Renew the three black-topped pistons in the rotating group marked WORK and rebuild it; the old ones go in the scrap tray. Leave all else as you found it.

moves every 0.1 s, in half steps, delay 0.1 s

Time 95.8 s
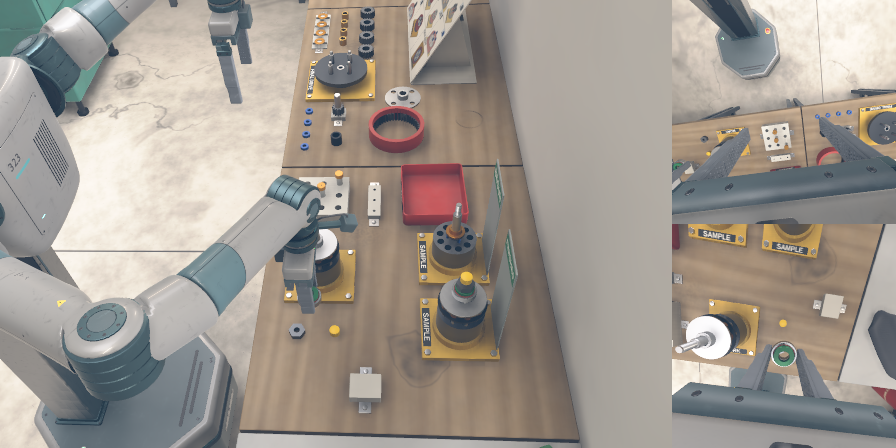C549 R472739407500600500495500400045e420660341 L438691517500600500505500600128e407647593

R495608434
R495614452
R497614468
R498596482
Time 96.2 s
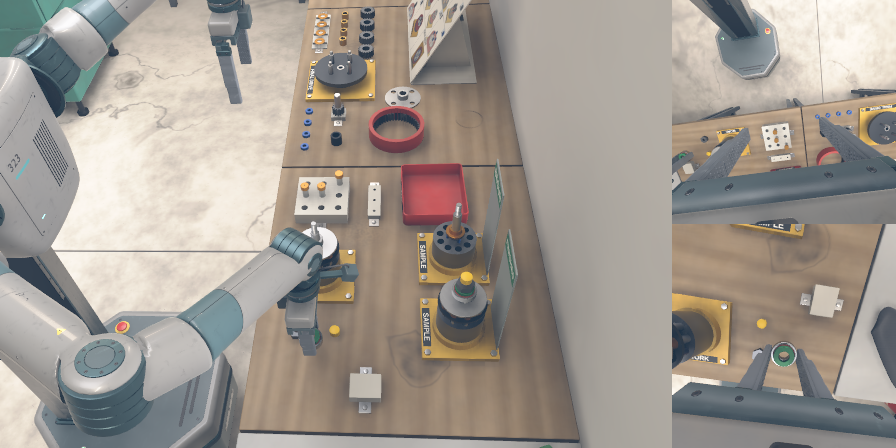C549 R472758396500600500495500400045e416669334 L437691517500600500505500600128e407647592

R497572492
R498546498
R498530500
hold
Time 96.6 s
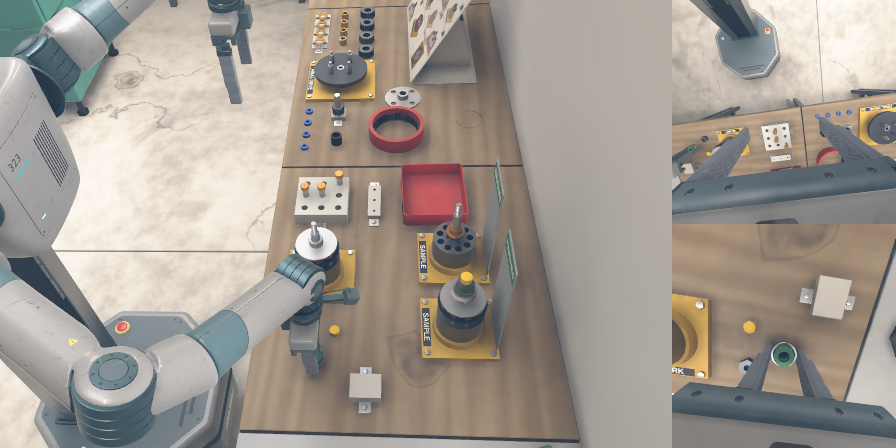C549 R471771394500600500495500400045e416677334 L438691517500600500505500600128e407647592

hold
R498500498
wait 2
R498500500500500500519
hold
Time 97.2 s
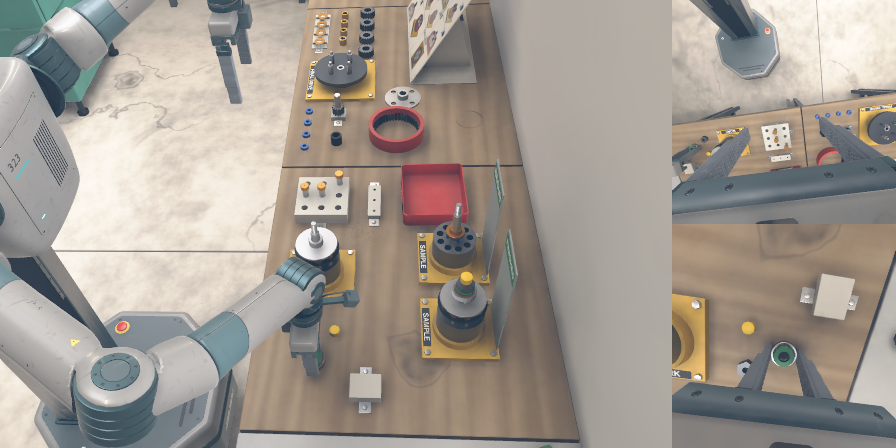C549 R471772394500600500495500400045e416679334 L437691517500600500505500600128e407647592

hold
hold
R498482498
R498456498e500472498
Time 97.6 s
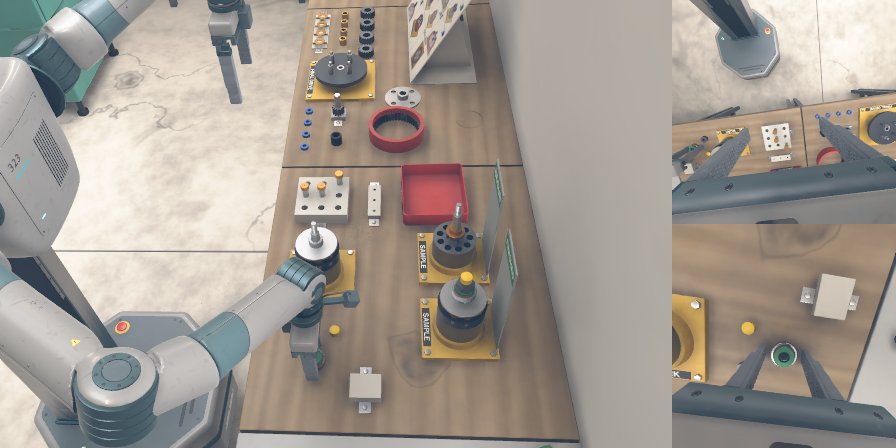C549 R471772394500600500495500400064e416679334 L438691517500600500505500600128e407647592

R498424502500500500486
R497398510
R499384524500500500500
R498380538
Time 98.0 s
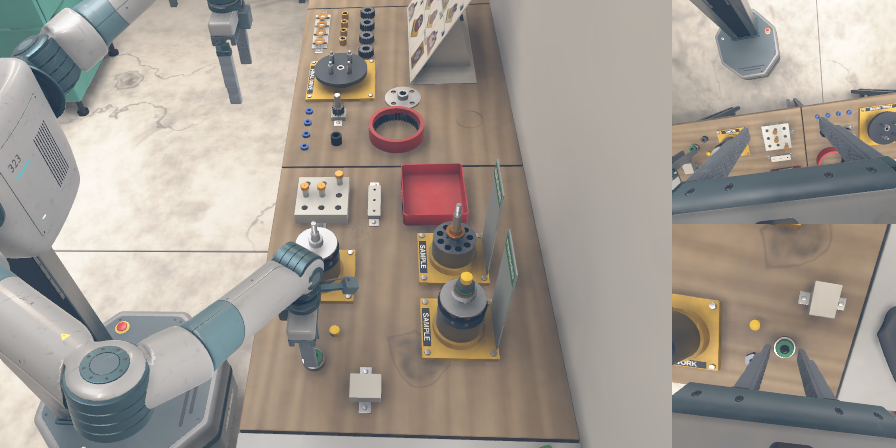C549 R471760395500600500495500400050e416673334 L437691517500600500505500600128e407648592

R500384556
R502392570
R501400584e533448563
R500410595e534446571
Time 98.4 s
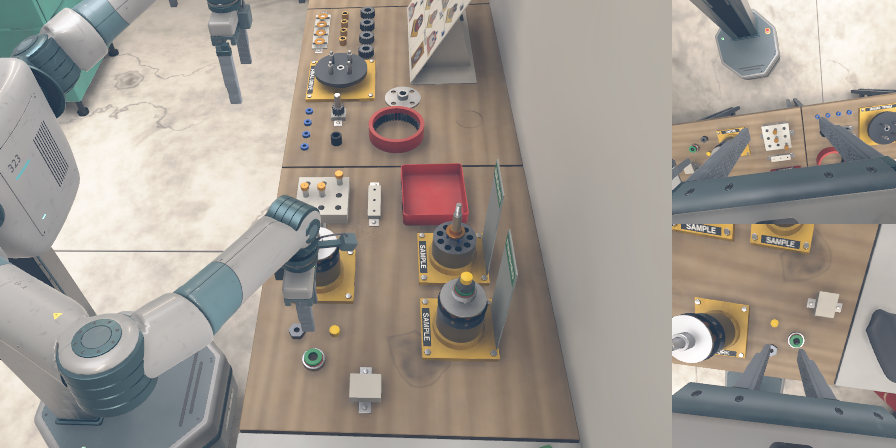C549 R472741405500600500495500400050e418663337 L437691517500600500505500600128e407648592

R501418602
R501426606
R502436612
R502446616
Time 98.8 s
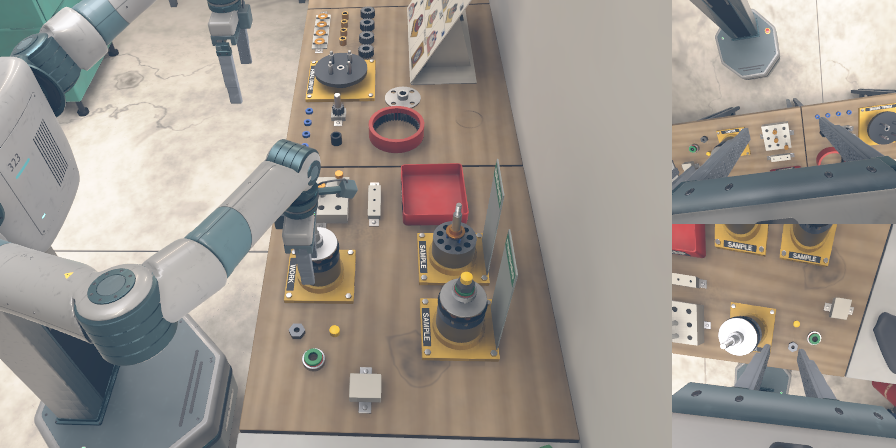C549 R473728422500600500495500400050e424654350 L438691517500600500505500600128e407647592

R502466616
R502492610
R501522588
R500554552
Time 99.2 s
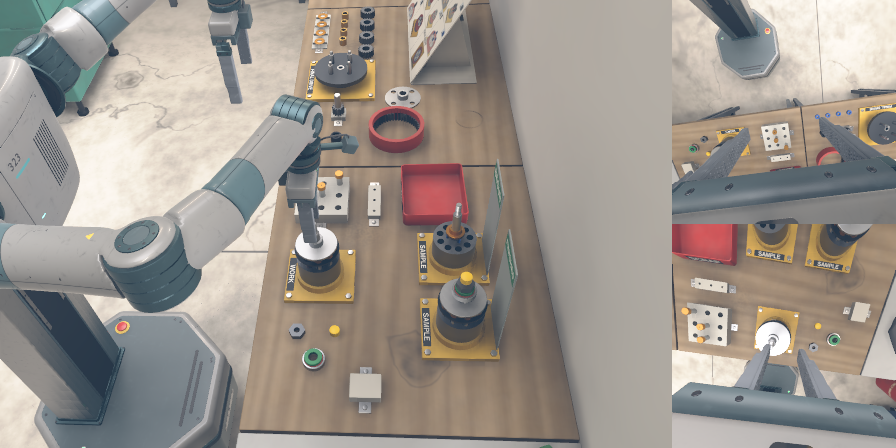C549 R474723441500600500495500400050e430651366 L438691517500600500505500600128e407647592

R498576520e512540521
R498586500
R498576498
R498560498
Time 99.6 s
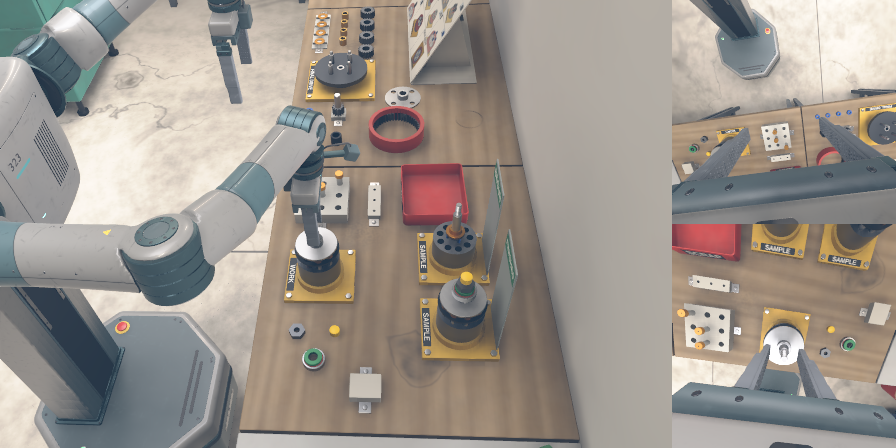C549 R474735446500600500495500400050e432656372 L438691517500600500505500600128e408647592

R498538498
hold
R498506498
hold
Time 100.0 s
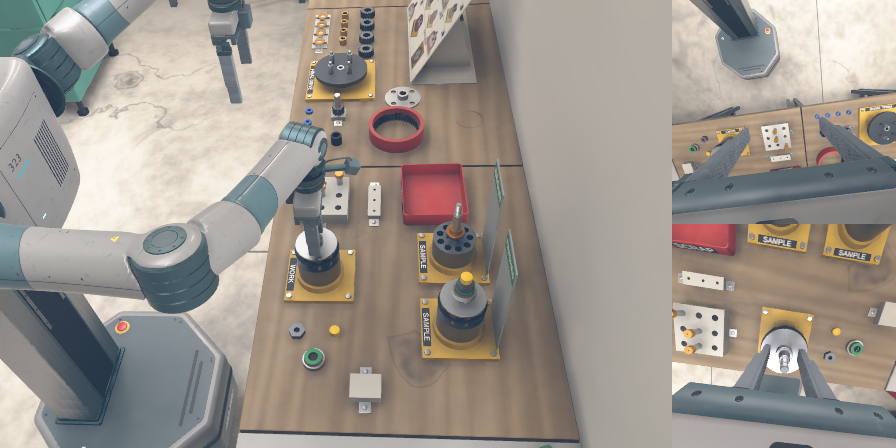C549 R474742446500600500495500400050e433661372 L438691517500600500505500600128e407648592

R498498498500500500460
R498498498500500500460
R498498498500500500468
hold
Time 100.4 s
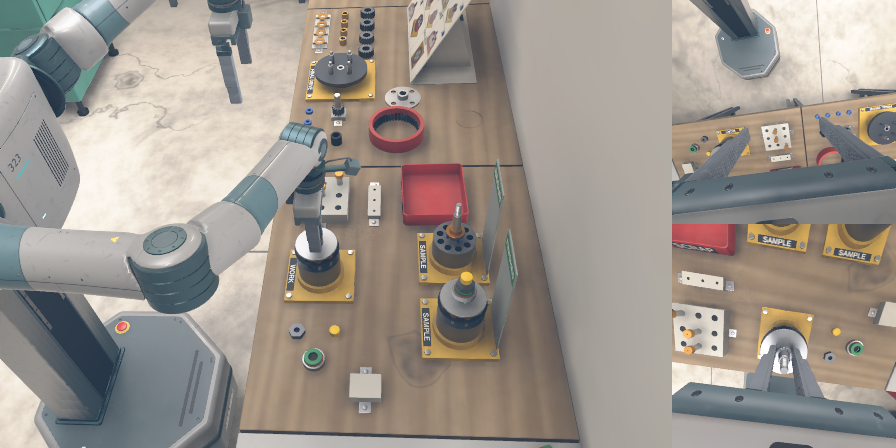C549 R474742446500600500495500400029e433661372 L438691517500600500505500600128e407648592

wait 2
R498484498
R498466498
R498440498
R498420498
R496406498
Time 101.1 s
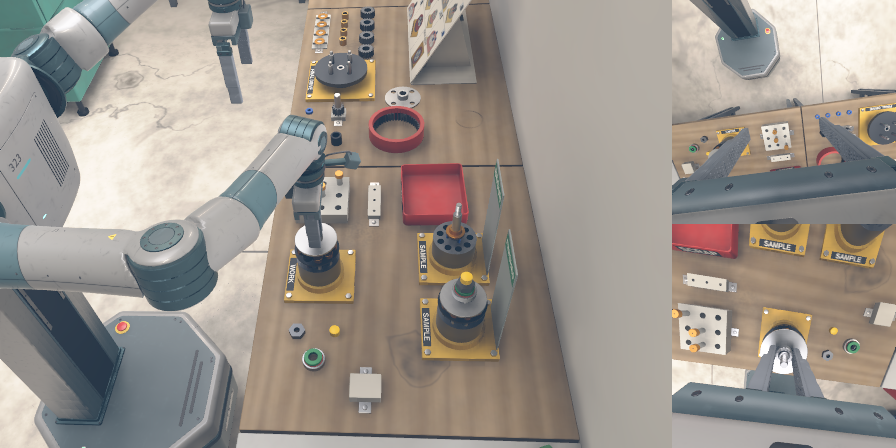C549 R474736446500600500495500400029e433659372 L438691517500600500505500600128e407648592

R499404492
R506420465
R519446434
R528482402e481494440
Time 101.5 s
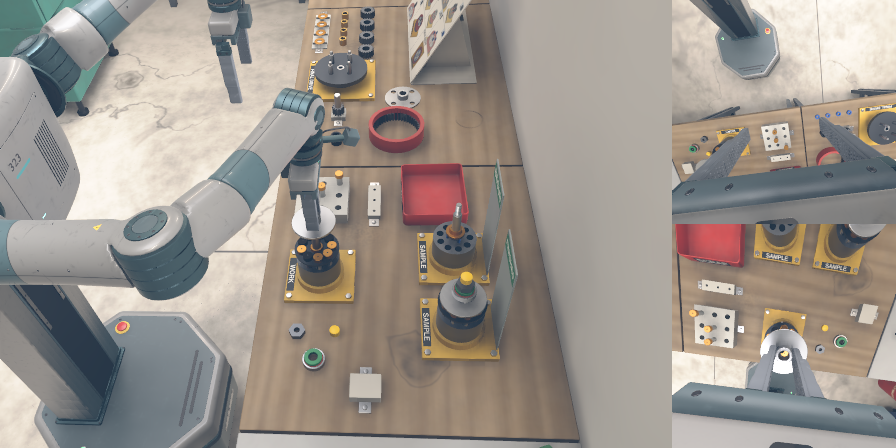C549 R475722443500600500495500400029e431652371 L437691517500600500505500600128e407647592

R532510388
R534530382
R534540382
R532544384
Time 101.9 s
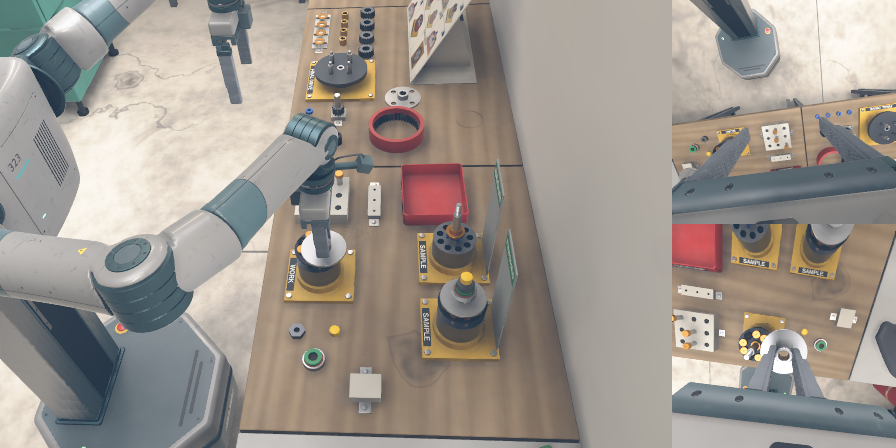C549 R481724425500600500495500400029e428652360 L438691517500600500505500600128e407647592

R534546384
R534546384
R532548384
R532548384
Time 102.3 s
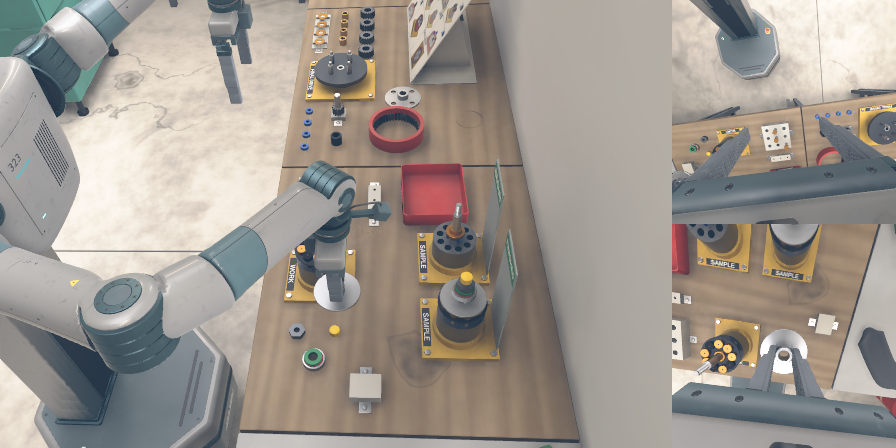C549 R486732406499600500495500400029e424658349 L438691517500600500505500600128e407647593

R532548386e484532463
R534548386e485528469
R534546386
R534546386
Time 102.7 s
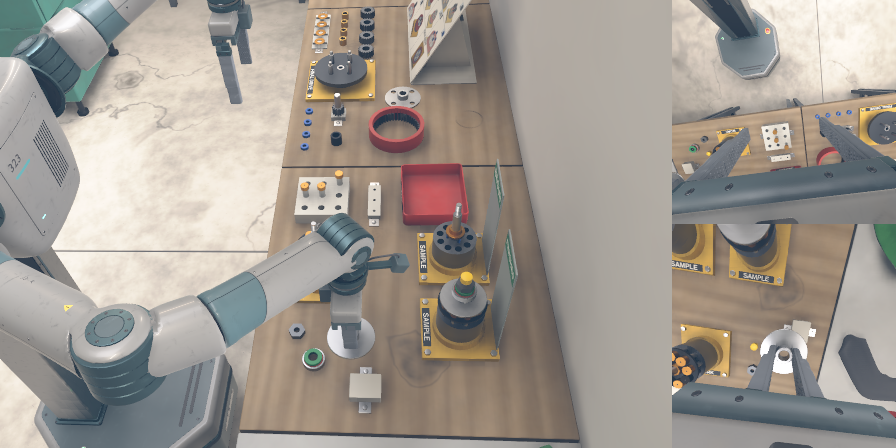C549 R492741386499600500495500400029e421664341 L438691517500600500505500600128e407648592

R532542388
R528534400
R520526423
R511512453
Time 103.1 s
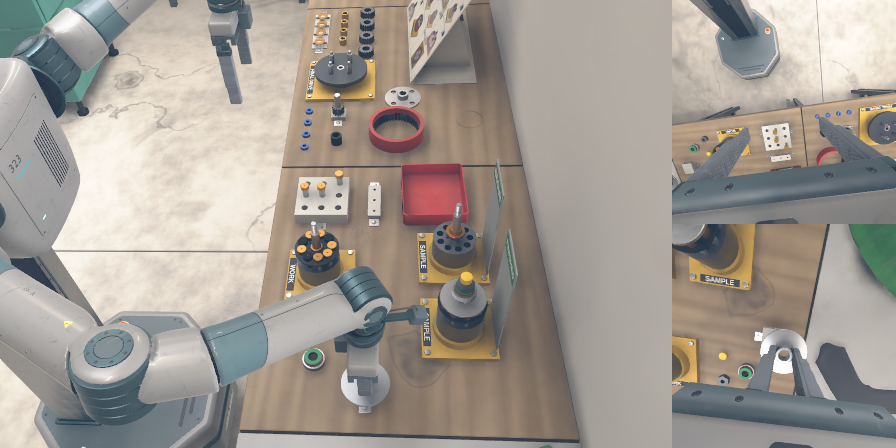C549 R497748368499600501495500400029e419669338 L438691517500600500505500600128e407648592

hold
R499498494
hold
hold
hold
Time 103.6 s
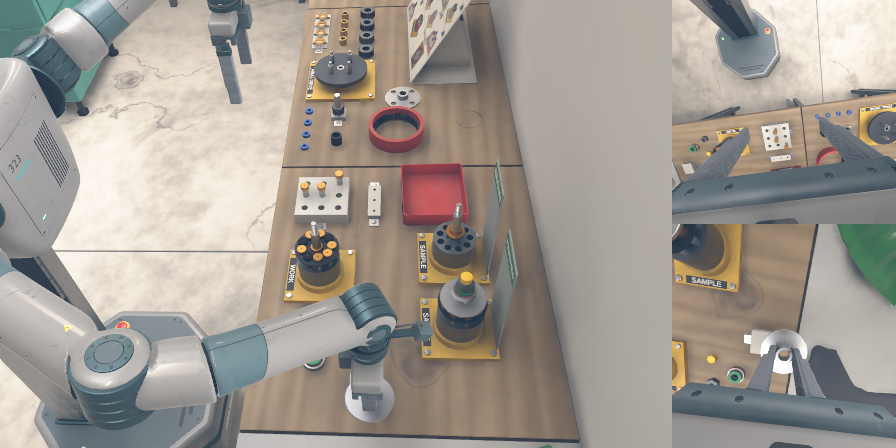C549 R499750364500600500495500400029e418671337 L438691517500600500505500600128e407648592

hold
R496496502
R496496504
hold
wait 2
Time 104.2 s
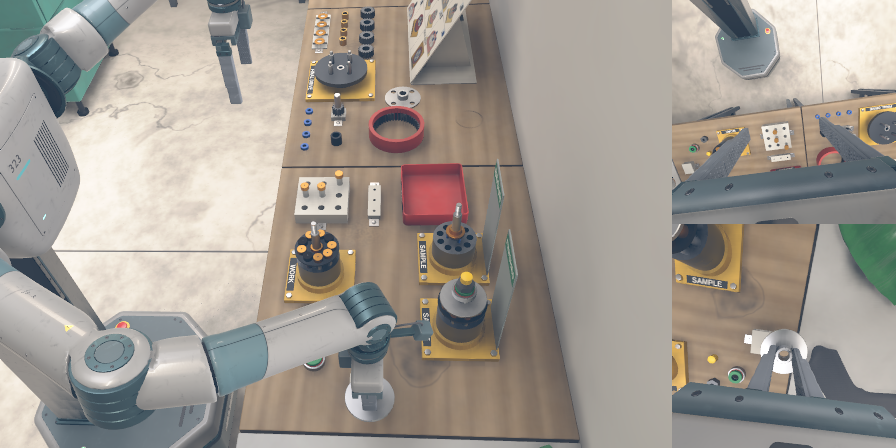C549 R499750364500600500495500400029e418671337 L438691517500600500505500600128e407648592

hold
L506508477500492504460
L517518450499482508460
L529530418500470514460e567498430
L539536399498460520460e575498415
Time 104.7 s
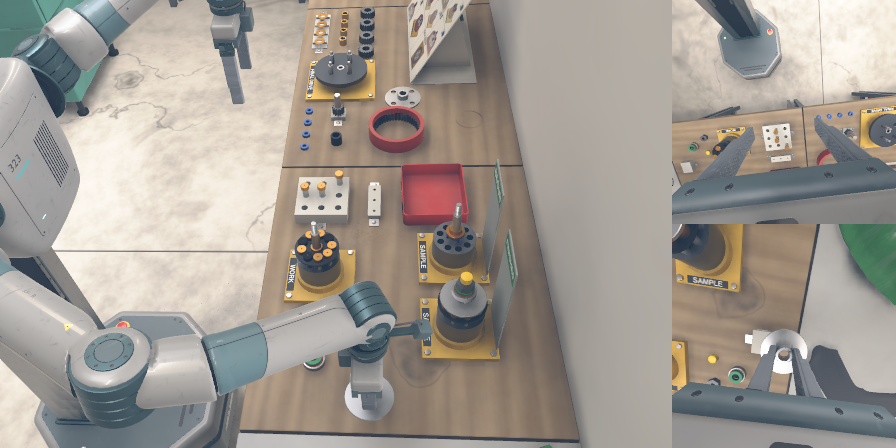C549 R498750365500600500495500400029e418671337 L439692514498600500502500600095e410648590

L542536389497452525460e577502407
L544536387493446527467e571512410
L542536387491442527500
L542536387487438528500
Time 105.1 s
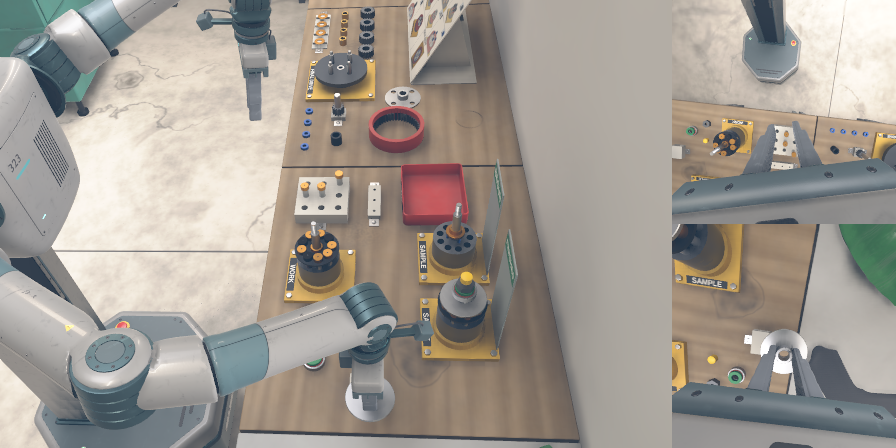C549 R499750364500600500495500400029e418670337 L446698496485599497476500597024e422647575

L542536387485436526500
L544536387480436524500
L544538387478436522500
L544540387478438520500e528546459
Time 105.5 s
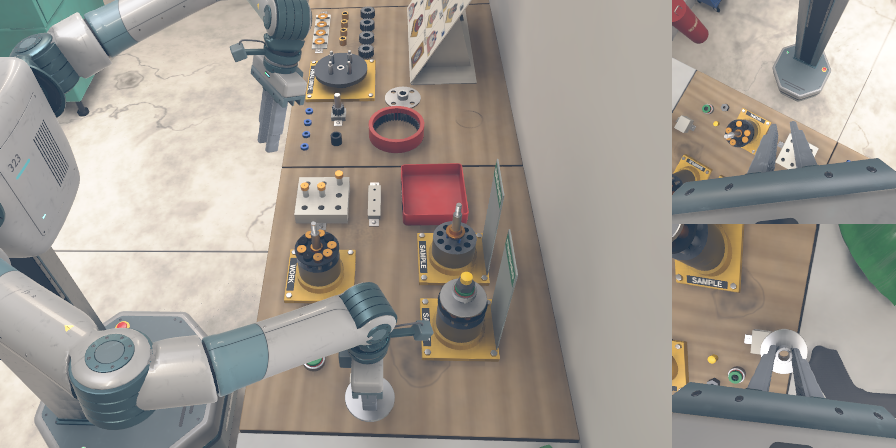C549 R499750364500600500495500400029e418670337 L453704477473594482443499582024e430653563

L542544389476440519500e526548461
L543550393476444517500
L538564405477450513500
L532574420479458508500
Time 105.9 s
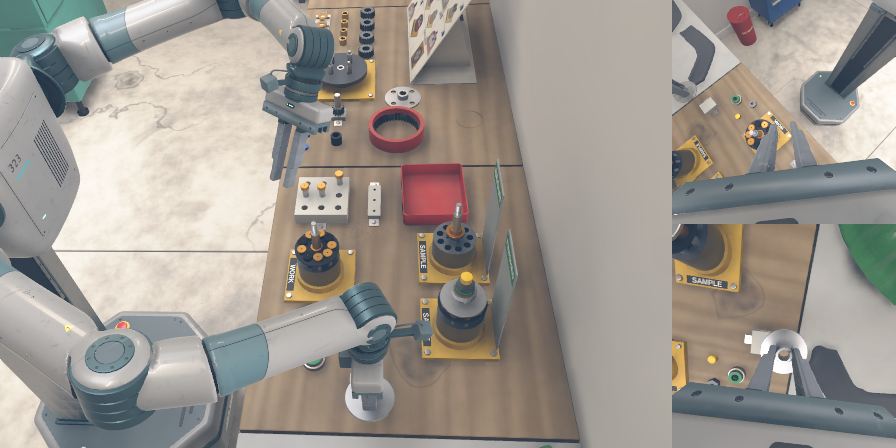C549 R499750364500600500495500400029e418670337 L460712458471587461419499558024e435660557

L519580450486470503500
L509580475492484501500
L501580494
L498578500
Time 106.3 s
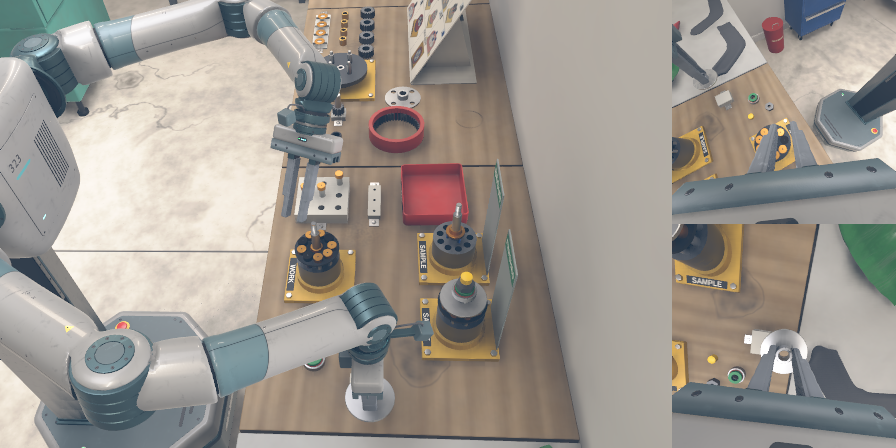C549 R499750364500600500495500400029e418670337 L465725447476582449409500541024e436671555

L496568502e502538496
L496554502e500528498
L498532502
hold
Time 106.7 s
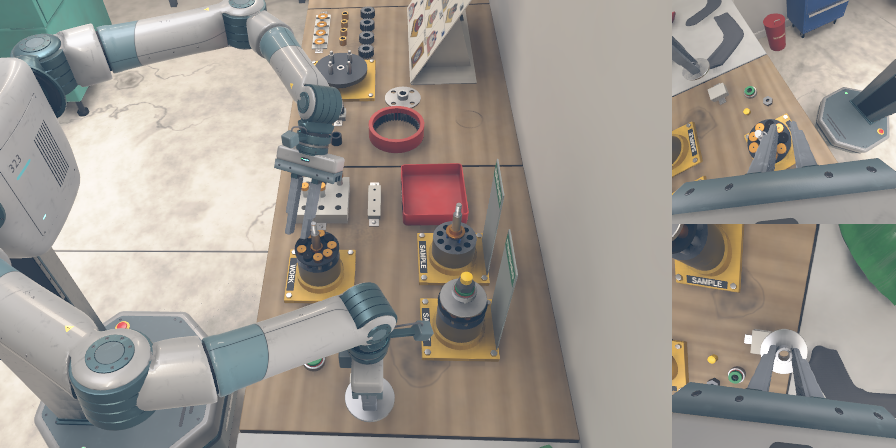C549 R499750364500600500495500400029e418670337 L465737447477582448409500541024e436677555

L498504502
hold
hold
hold
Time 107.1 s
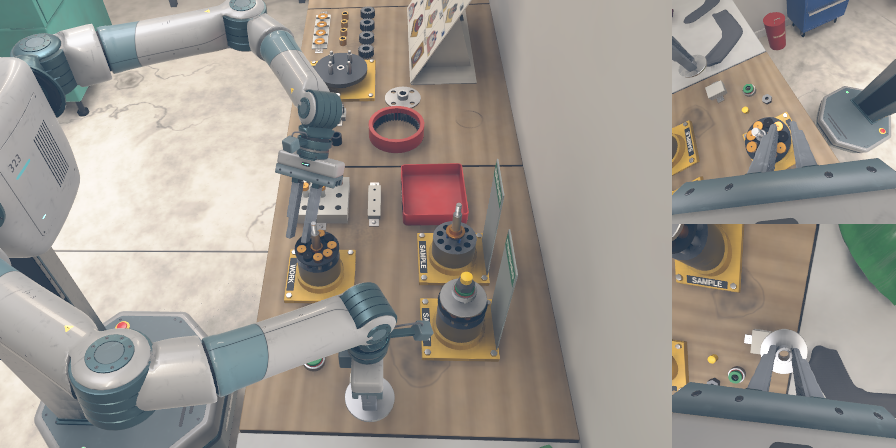C549 R499750364500600500495500400029e418670337 L465740447477582448409500541024e436678555

hold
hold
L496496504
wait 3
L498498502
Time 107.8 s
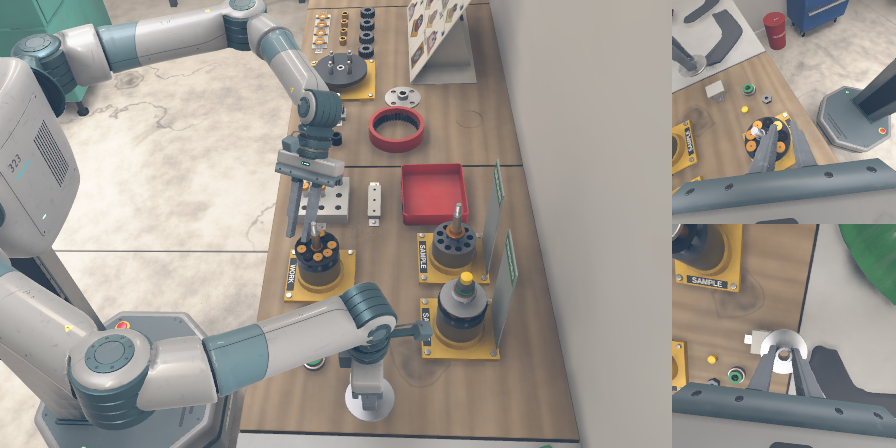C549 R499750364500600500495500400029e418670337 L465740447477582448409500541024e436678556

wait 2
L502502500498498500500
L506508497
L506516497
L504522500500498500500
L500518500
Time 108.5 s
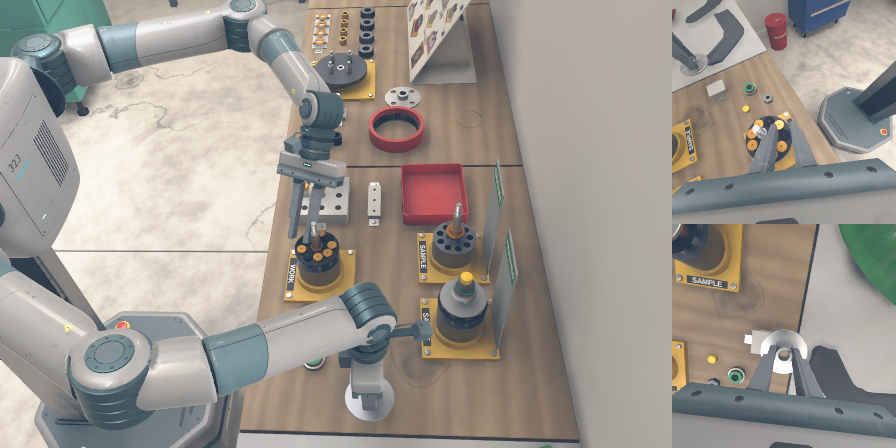C549 R499750364500600500495500400029e418670337 L466741447477582447408500540024e436679555

L498510502
hold
hold
L498502502500500500477
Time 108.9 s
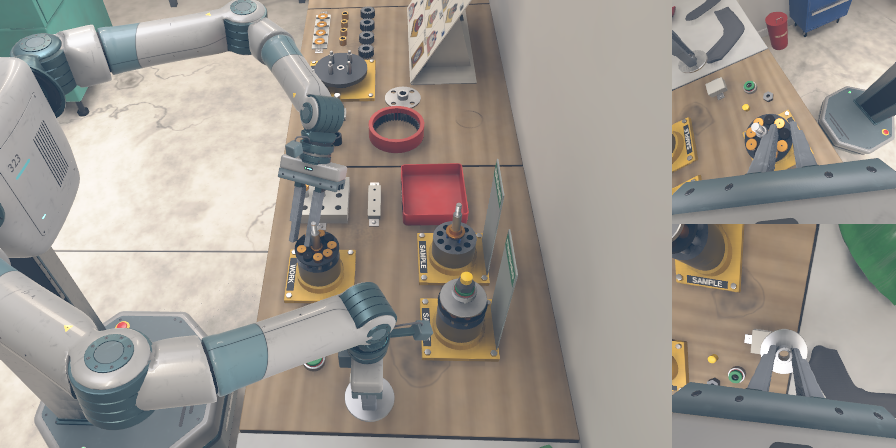C549 R499750364500600500495500400029e418670337 L466743447477582447408500540024e436680555

hold
hold
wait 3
L496490502
L496476502
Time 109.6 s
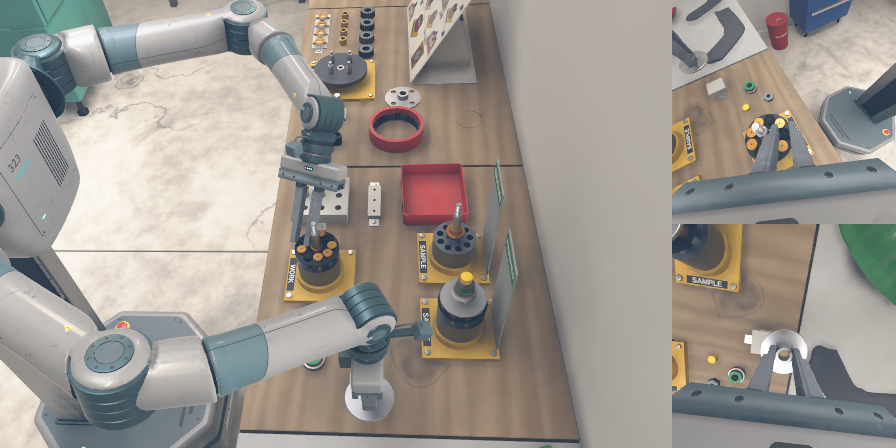C549 R499750364500600500495500400029e418670337 L466743447478582447408501540019e436681555

L496462502
L496450502
L496434504
L496414502
